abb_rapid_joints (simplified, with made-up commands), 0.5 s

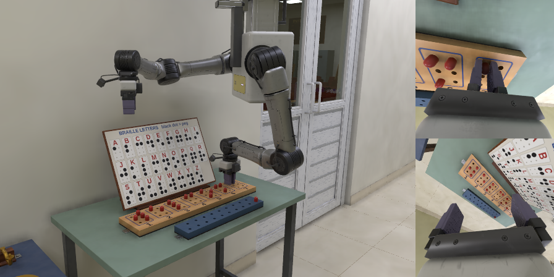R joints 81 -15 -73 56 72 -101 68, 540 177 396, 0 0 -100, 0 -100 0, 94. L joints -16 4 -61 105 -12 -94 4, 110 -53 15, 0 0 -100, -82 -57 0, 14. Torso joints 509. Base. Camera 457 1499 581, -15 -96 -22, -99 15 1
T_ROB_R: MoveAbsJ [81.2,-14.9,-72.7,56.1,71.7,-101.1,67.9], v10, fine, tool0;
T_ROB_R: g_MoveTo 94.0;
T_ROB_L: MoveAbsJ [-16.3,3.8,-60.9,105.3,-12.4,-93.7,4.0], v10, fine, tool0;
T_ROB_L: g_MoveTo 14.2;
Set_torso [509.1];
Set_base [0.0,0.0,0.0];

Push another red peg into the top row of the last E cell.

T_ROB_L: MoveAbsJ [-16.4,3.8,-60.9,105.8,-12.5,-94.2,3.9], v10, fine, tool0;
T_ROB_L: g_MoveTo 26.3;
Set_base [-0.1,0.0,0.0];
